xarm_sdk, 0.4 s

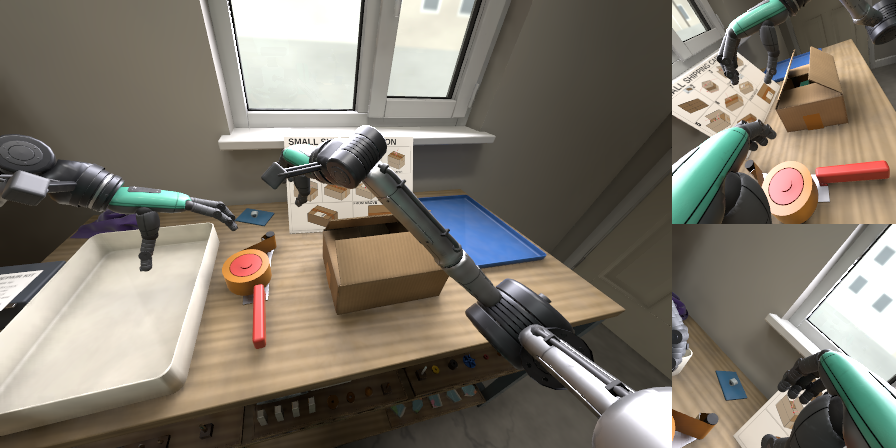R 610 -22 239, 42 17 -89, 83 34 45, 48, tips 15 15 124, 21 78 126, 4 78 125, -12 79 122, -28 81 109. L 529 165 174, -18 -24 -95, -43 89 -15, 96, tips 15 28 114, 21 -122 114, 4 -122 115, -12 -123 111, -29 -119 90. Base. Head -12 26. Camera 180 -15 467, 78 -19 -60, -21 -98 5
right.set_servo_cartesian([610.3, -21.7, 238.8, 153.0, 0.3, 112.0])
right.set_gripper_position(426)
right.move_thumb(14.9, 15.2, 124.3)
right.move_index(20.7, 78.3, 125.5)
right.move_middle(4.1, 78.3, 125.3)
right.move_ring(-12.5, 79.0, 121.6)
right.move_little(-27.6, 80.6, 109.3)
left.set_servo_cartesian([528.9, 165.3, 173.6, -171.2, -15.3, -156.7])
left.set_gripper_position(850)
left.move_thumb(14.5, 27.7, 113.7)
left.move_index(21.1, -121.7, 113.6)
left.move_middle(4.1, -122.3, 114.8)
left.move_ring(-12.2, -122.5, 111.3)
left.move_little(-28.8, -118.9, 90.2)
base.move(0.0, 0.0, 0.0)
head.move(-12.1, 25.7)

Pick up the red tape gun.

right.set_servo_cartesian([608.0, -25.6, 240.2, 152.8, 0.1, 112.0])
right.set_gripper_position(427)
right.move_thumb(15.1, 15.0, 124.3)
right.move_index(20.6, 78.2, 125.6)
right.move_middle(3.9, 79.0, 125.3)
right.move_ring(-12.5, 79.2, 121.6)
right.move_little(-27.6, 81.3, 109.2)
left.set_servo_cartesian([526.4, 161.6, 175.6, -171.3, -15.0, -156.7])
left.move_thumb(15.3, 28.4, 113.0)
left.move_index(21.1, -121.9, 113.5)
left.move_middle(4.1, -122.5, 114.7)
left.move_ring(-12.2, -122.6, 111.0)
left.move_little(-28.7, -119.0, 90.1)
base.move(3.7, 4.4, 0.7)
